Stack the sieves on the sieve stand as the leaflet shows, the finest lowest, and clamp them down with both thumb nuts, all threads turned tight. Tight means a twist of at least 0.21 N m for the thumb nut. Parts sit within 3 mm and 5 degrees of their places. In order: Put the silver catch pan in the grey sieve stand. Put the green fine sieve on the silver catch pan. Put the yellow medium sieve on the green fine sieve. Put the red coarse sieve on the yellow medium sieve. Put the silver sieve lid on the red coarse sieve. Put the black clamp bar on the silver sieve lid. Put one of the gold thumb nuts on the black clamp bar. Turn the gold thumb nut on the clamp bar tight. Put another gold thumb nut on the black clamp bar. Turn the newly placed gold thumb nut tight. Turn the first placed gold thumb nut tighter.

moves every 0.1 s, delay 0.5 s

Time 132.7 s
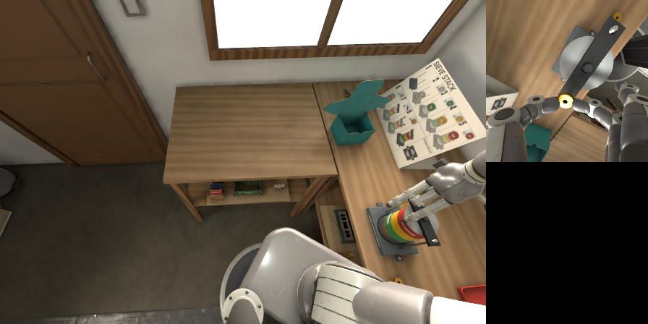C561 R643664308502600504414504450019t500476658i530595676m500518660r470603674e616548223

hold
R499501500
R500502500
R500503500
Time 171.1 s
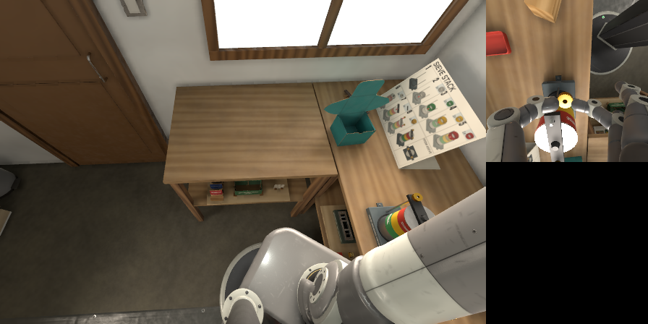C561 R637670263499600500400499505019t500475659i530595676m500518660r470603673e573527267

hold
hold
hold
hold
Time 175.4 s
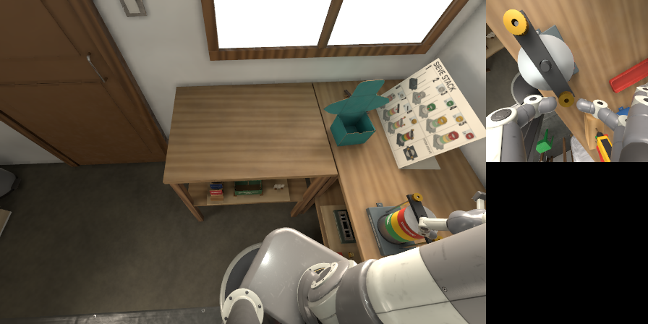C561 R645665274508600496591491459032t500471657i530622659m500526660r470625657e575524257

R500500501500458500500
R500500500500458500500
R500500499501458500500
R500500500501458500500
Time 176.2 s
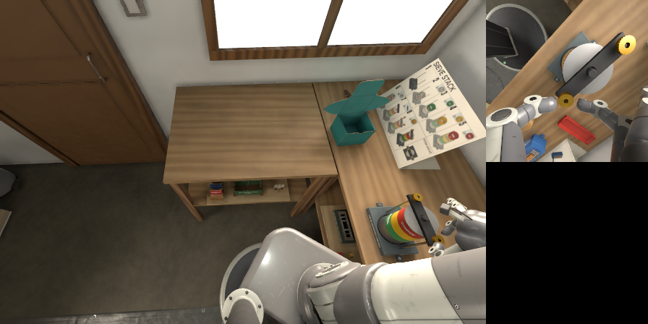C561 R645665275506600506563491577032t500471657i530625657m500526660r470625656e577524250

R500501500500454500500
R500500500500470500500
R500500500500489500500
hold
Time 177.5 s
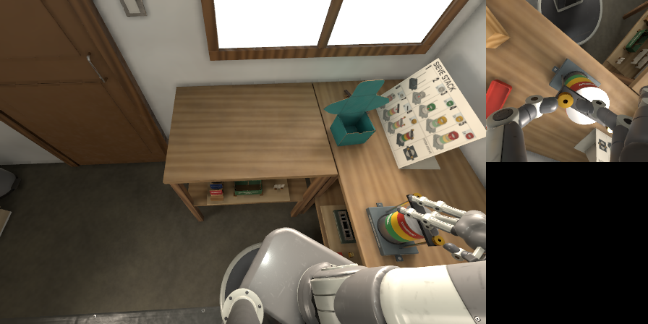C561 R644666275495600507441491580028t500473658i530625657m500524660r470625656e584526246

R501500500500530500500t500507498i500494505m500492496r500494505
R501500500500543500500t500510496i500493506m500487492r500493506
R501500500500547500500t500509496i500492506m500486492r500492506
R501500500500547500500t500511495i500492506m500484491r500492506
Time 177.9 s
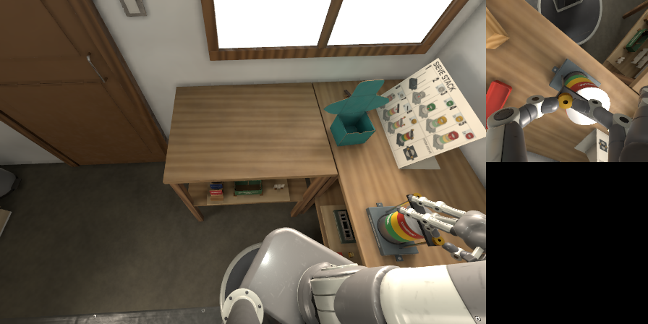C561 R644666275495600507442491581021t500474658i530625657m500518660r470625656e584526246

R501500499500545500500i500492506r500492506
R501500499500543500500i500492505r500492505
R501500499500543500500i500492505m500483491r500492505
R500500499500543500500t500510495i500492505r500492505
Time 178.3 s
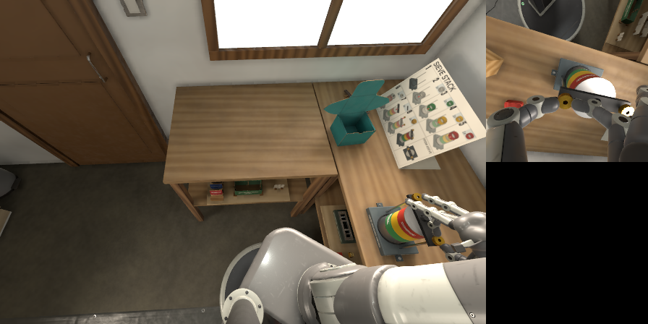C561 R644666275498600509483491598019t500475658i530620661m500518660r470621660e582525247

R500500498500542500500i500492505r500492505
R500500498500542500500i500492505r500492505e498500504
R500500498500542500500i500493504r500491504
R500500498500542500500
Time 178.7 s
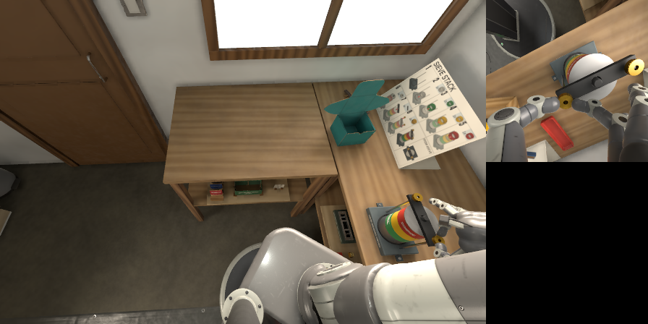C561 R645666275504600508551491586019t500476658i530611668m500518661r470611667e578524250

R499500498500542501500
R499500498500543501500
R499500498499545500500
R498500498499546500500
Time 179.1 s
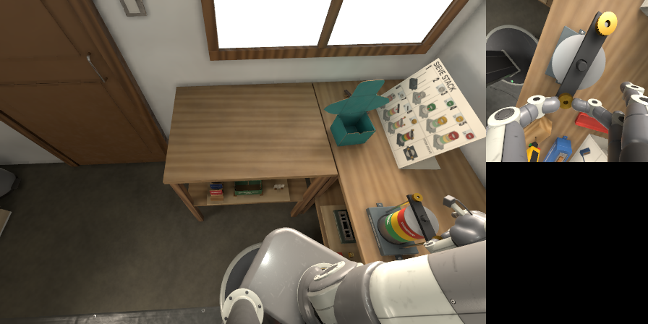C561 R645666275508600503593491536019t500476658i530601674m500518661r470601673e576524252

R498500498500548500500
R498501498500550500500
R497500499500550500500
R497500499500551501500
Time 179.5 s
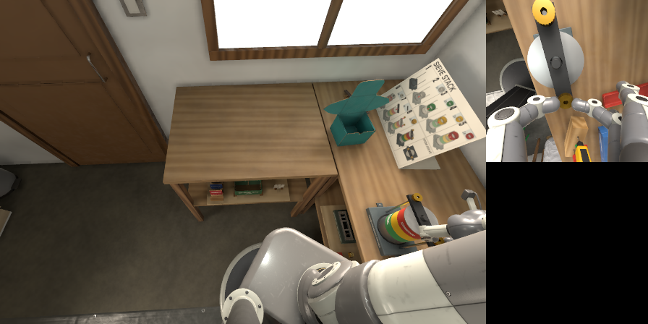C561 R645666275508600498595491472019t500476658i530597676m500518661r470595676e575525256

R497500499500551501500
R497500500500551500500
R497501500500551500500
R497500501500551501500
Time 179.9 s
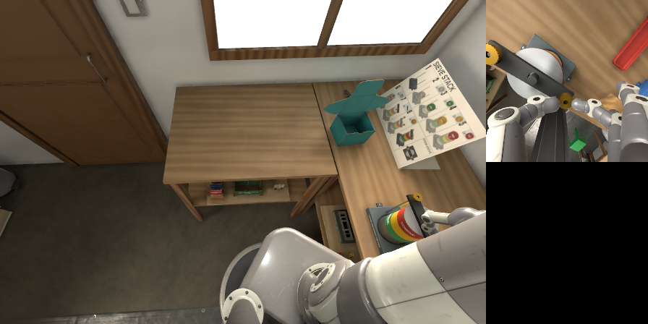C561 R645666274506600493559491420019t500476658i530597676m500518661r470595676e576526262

R498500501500551501500e502505510
R498500501500551500500
R498500502500551500500
R499500502500548501500
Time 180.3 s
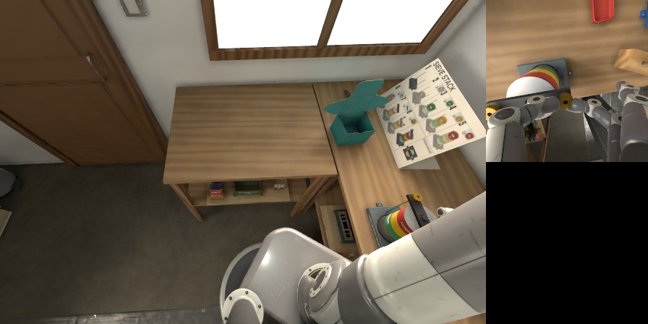C561 R645666274498600492475492403019t500476658i530597676m500518661r470595676e576528268

R499500502500531501500
hold
R500500501500501500500
hold
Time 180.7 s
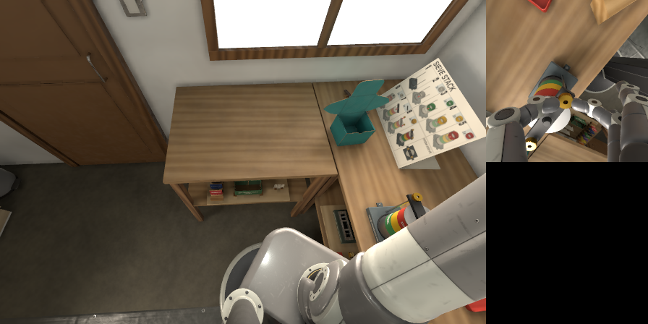C561 R644666274493600496414492450019t500476658i530597676m500518661r470595676e577530273

Rt500508496m500486492
Rt500503498m500494497
R499499502t500499500m500501500
R499499502500496500500t500498500m500502500
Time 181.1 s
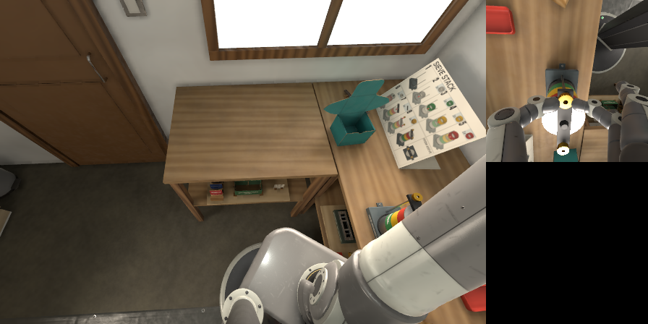C561 R644666274491600500400491495019t500476658i530597676m500518661r470595676e577531277

R500499501500491500500t500496500m500504500
R500499499500476500500t500495500m500505500
R500499499500458500500i500512493m500508500r500513493
R500499499500449500500t500498500i500520488m500506499r500517491
R500499500500448500500i500520487r500521488
R500500500500449500500i500513490r500514491
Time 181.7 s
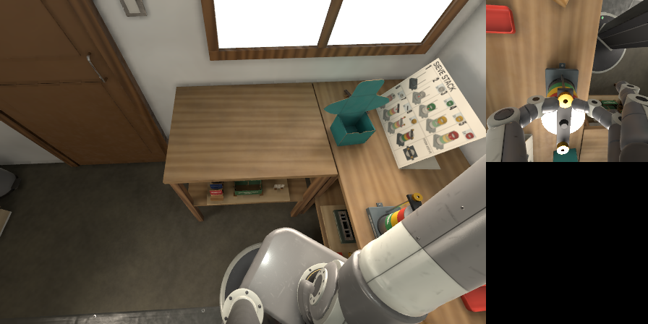C561 R644666274491600500401491494020t500475658i530597676m500518661r470595676e577531276

R501500500500449500500t500501500i500506495r500512491
R500500500500448500500i500508493r500508494
R500500500500448500500
R500500500500449500500i500505496r500502498
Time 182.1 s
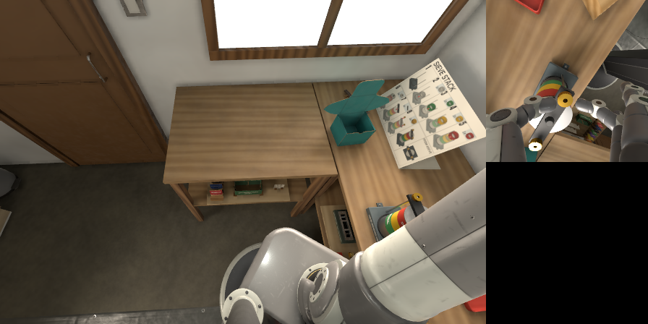C561 R644666274493600495419491442031t500471658i530608670m500526661r470605671e577530273

R500500500500449500500i500505496
R500500499500450500500r500503497
R501499500500451500500
R500500500500453500500
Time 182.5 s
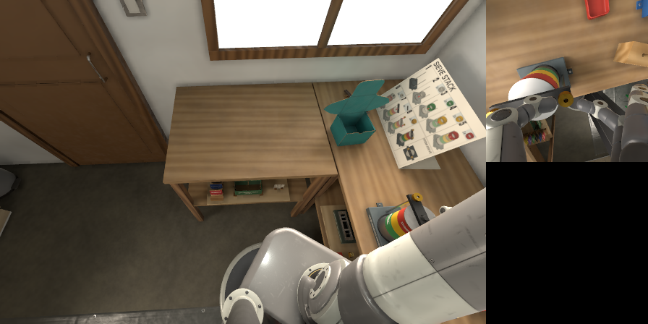C561 R645666274499600491487491401033t500471658i530618663m500527660r470623659e576528267

R500500500501454500500i500502498
R500500500501455500500
R500500500500457500500
R500500501500458501500
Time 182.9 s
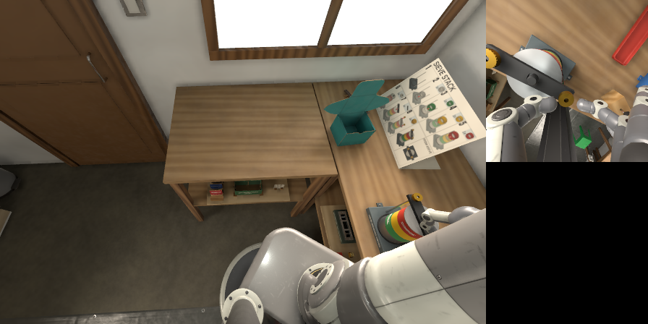C561 R645666274506600493561491421032t500471658i530623658m500527660r470622660e575526261

R500499501500458501500
R500499500500459500500i500503497
R500500500501459500500
R500500500501459500500
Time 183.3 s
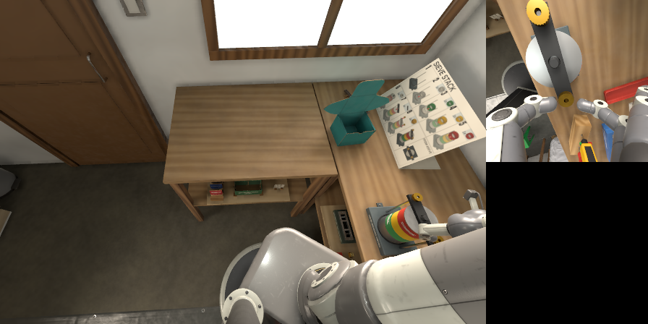C561 R645666274509600498596491474032t500471658i530623659m500527660r470622659e575524256

R500500500500459500500
R500500500500458500500
R500500500500457500500
R500500500500456500500
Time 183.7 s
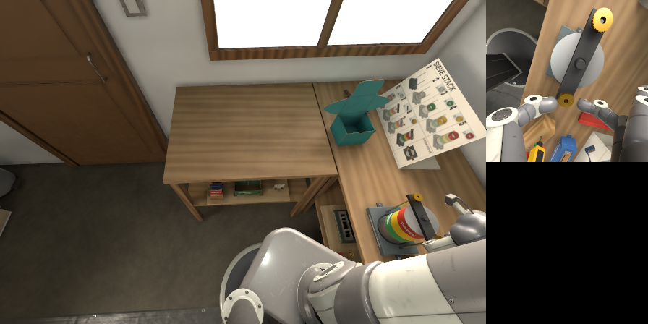C561 R645665275508600504589491545032t500471658i530623659m500527660r470622659e576524252

R500500500500454500500
R499500500500453501500
R499500499500452501500e511503492
R500500499500461500500
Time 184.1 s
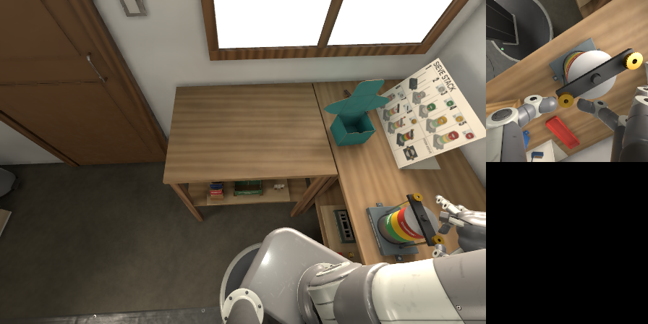C561 R645665275504600508543491590032t500471658i530622659m500527660r470622659e578524249

R501501500500480500500
hold
hold
R500499499
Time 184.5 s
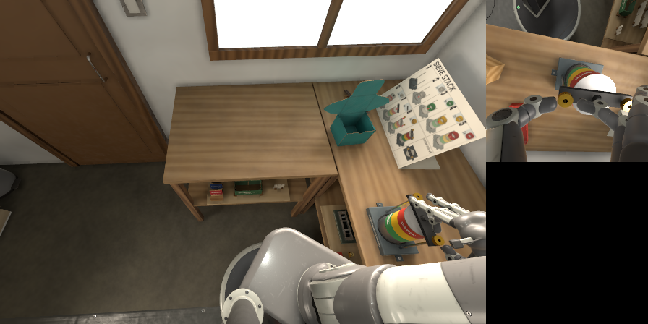C561 R644665275498600508474491596032t500471658i530622659m500527660r470622659e581525247

Rt500505500i500502498m500495500r500503497
R500501500
R500502500m500495500
R500502500t500503500i500503497m500495500r500503497
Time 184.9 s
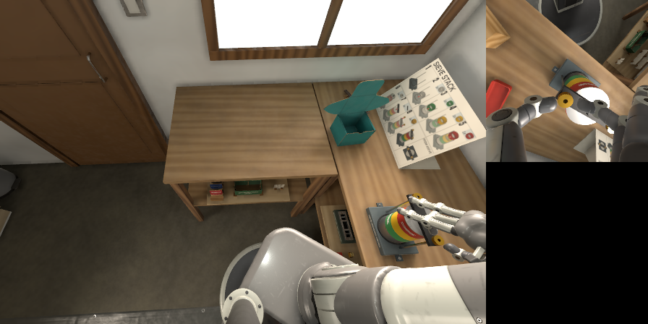C561 R644666275495600507441491580032t500471658i530622659m500527660r470622659e584526245

Rt500498500m500495500
Rm500495500
R499500501500504500500m500495500
R500500500500511500500t500502499m500498499
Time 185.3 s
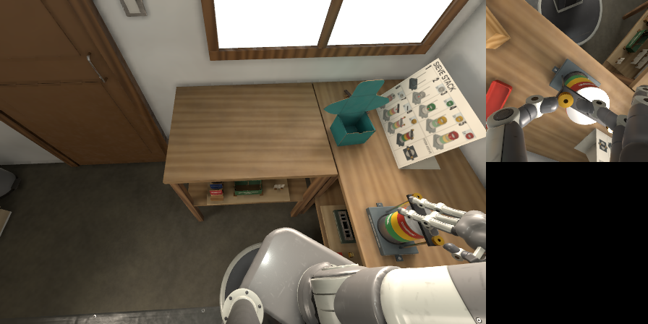C561 R645666275495600507441491581026t500474658i530622660m500524660r470622660e584526245

R500500500500522500500t500506498i500501499m500493496r500501499
R501500500500536500500t500510496i500497503m500488492r500497503
R501500500500545500500i500493505m500485491r500493505
R500500500500547500500t500511495i500492506m500484491r500492506
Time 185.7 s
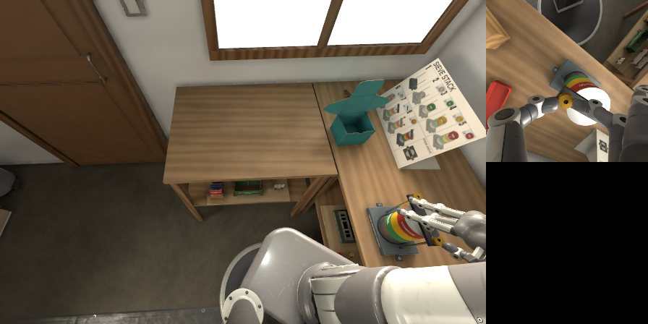C561 R644666275495600507442491581020t500474658i530621660m500518660r470621660e584526245

R500500499500546500500i500492506r500492506
R500500499500544500500i500492505r500492505
R500500499500543500500i500494504
R500501499500543500500
